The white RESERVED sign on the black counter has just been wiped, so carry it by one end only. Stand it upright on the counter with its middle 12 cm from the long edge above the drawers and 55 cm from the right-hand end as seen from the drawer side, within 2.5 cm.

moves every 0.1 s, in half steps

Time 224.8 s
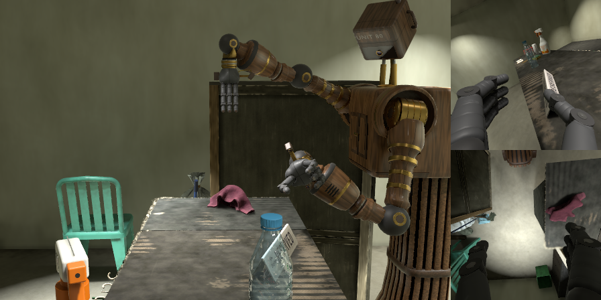C509 R504525664500600500499500400126t500425645i523574647m500574647r477574647e577497698 L548570537480507402416550520060t500540645i523463647m500462647r477462647e632611580

done
